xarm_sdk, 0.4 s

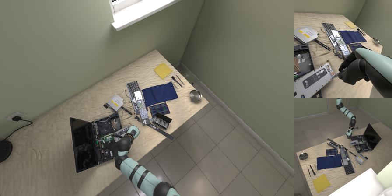R 394 8 876, 9 20 -98, 35 -92 -16, 0, tips 15 38 124, 21 54 125, 5 51 124, -12 43 55, -28 40 51. Base. Camera 246 -34 1777, 30 -22 -93, -59 -81 0
arm.set_servo_cartesian([393.9, 8.2, 876.0, -170.8, -8.8, 19.3])
arm.set_gripper_position(0)
arm.move_thumb(14.6, 38.2, 123.6)
arm.move_index(21.0, 53.7, 124.7)
arm.move_middle(5.0, 51.5, 123.7)
arm.move_ring(-11.8, 42.9, 55.3)
arm.move_little(-27.7, 39.9, 50.8)
base.move(0.0, 0.0, 0.0)

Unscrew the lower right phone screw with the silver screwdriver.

arm.set_servo_cartesian([393.9, 8.2, 871.0, -170.8, -8.8, 19.3])
arm.move_thumb(15.6, 47.4, 120.5)
arm.move_index(20.0, 45.2, 121.1)
arm.move_middle(5.0, 50.0, 123.0)
arm.move_ring(-11.6, 42.1, 55.8)
arm.move_little(-27.5, 39.9, 50.7)
